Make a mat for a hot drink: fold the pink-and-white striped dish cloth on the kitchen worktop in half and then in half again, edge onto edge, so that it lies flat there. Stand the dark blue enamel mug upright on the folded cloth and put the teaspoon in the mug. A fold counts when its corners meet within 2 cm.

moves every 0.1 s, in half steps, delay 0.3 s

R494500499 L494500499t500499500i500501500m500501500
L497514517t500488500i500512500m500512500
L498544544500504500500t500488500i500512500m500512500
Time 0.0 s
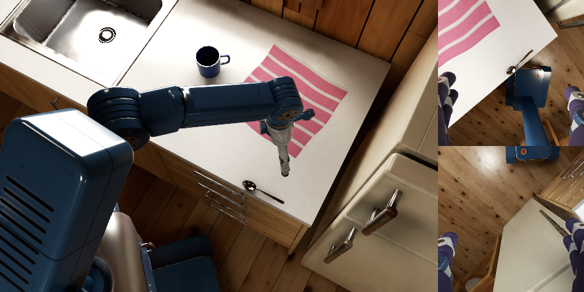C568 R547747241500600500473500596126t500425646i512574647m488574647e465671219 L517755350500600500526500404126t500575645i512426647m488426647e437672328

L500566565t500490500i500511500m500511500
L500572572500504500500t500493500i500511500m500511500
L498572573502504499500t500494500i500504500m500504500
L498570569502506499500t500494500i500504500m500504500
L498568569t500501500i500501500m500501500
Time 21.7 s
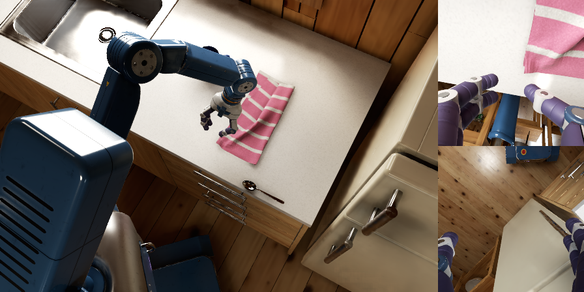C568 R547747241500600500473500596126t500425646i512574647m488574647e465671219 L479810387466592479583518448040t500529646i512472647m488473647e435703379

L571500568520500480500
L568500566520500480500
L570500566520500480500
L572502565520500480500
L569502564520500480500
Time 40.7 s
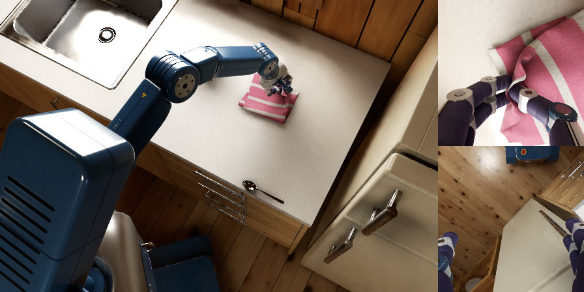C568 R547747241500600500473500596126t500425646i512574647m488574647e465671219 L529821425529595514426532441000t500506644i512493646m488493646e451719377

hold
hold
hold
L484494494493508500500
L481494489486520500500
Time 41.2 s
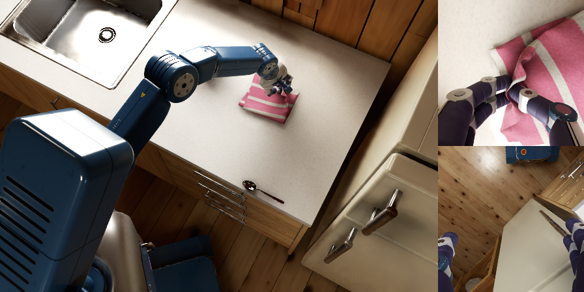C568 R547747241500600500473500596126t500425646i512574647m488574647e465671219 L529821425530594514426532441000t500506644i512493646m488493646e451719377

L478492486482524498500
L478494486482524498500
L480492484482524498500
L481492486482524498500i500509496m500509496
L483494489487514499500t500498497i500501498m500501498
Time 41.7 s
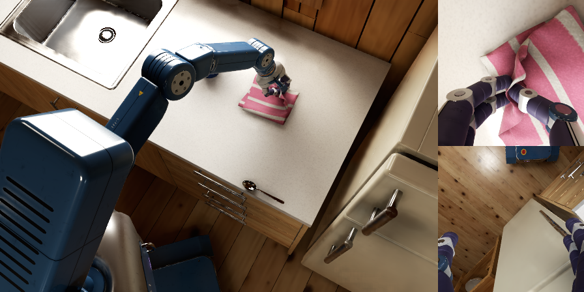C568 R547747241500600500473500596126t500425646i512574647m488574647e465671219 L527820421532595498418527450000t500506644i512493646m488493646e449720380

Lt500514501i500487501m500487501
L488496501500500500500t500525502i500478501m500478501
Lt500524502i500478501m500477501
Lm500486500
Lt500506500
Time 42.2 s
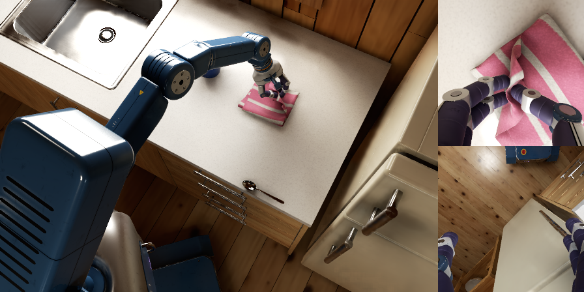C568 R547747241500600500473500596126t500425646i512574647m488574647e465671219 L526820419532594485413524457018t500518645i512483646m488483646e449723381

hold
Lm500499500
hold
hold
hold
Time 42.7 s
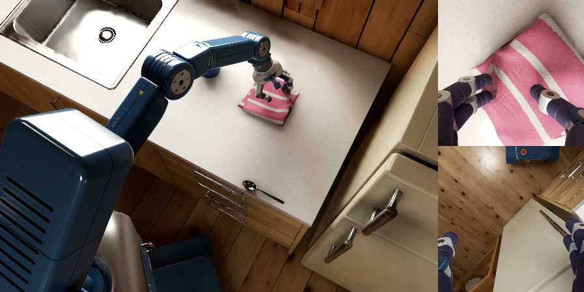C568 R547747241500600500473500596126t500425646i512574647m488574647e465671219 L526820419532594485413524457046t500532645i512469646m488469646e448723381

hold
L491496497
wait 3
L510494508509494496500
L532492515517488493500
L543492517522486490500
L540494517522486490500
